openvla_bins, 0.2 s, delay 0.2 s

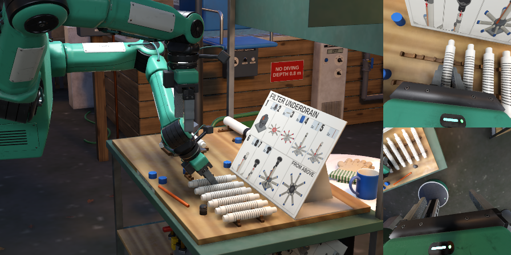R -18 -19 1294, 0 96 28, 20 28 -94, 110. L 66 170 1769, 53 72 44, 37 27 -89, 22. Base. Camera 698, -1 -96 -28

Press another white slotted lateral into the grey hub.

128 128 128 128 128 128 255 118 102 128 121 127 132 1 128 128 128
